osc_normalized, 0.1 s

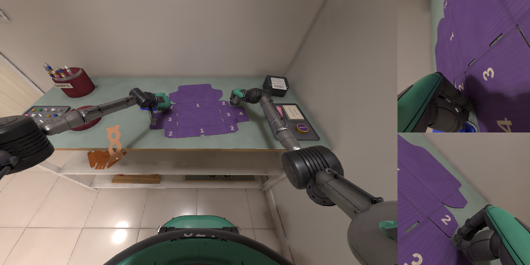R 727 -198 794, 24 6 -97, 92 31 25, 0, tips 15 45 123, 24 50 125, 6 50 125, -10 43 56, -22 41 51. L 680 203 797, 45 35 -82, -52 85 8, 0, tips 11 -41 122, 22 -47 124, 4 -50 126, -12 -51 122, -27 -53 109. Base. Head 0 46. Camera 128 0 1301, 61 0 -79, 0 -100 0

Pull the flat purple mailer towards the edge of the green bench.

[-0.086, 0.004, 0.004, 0.000, 0.004, 0.006, 1.00, -0.003, -0.019, 0.009, 0.003, 0.010, 0.006, 0.000, 0.009, 0.006, 0.000, 0.000, 0.000, 0.000, 0.000, 0.000, -0.092, 0.002, 0.002, 0.000, 0.000, 0.000, 1.00, 0.000, 0.000, 0.000, 0.000, 0.000, 0.000, 0.000, 0.000, 0.000, 0.000, 0.000, 0.000, 0.000, 0.000, 0.000, 0.000, 0.000, 0.000, 0.000, 0.000]
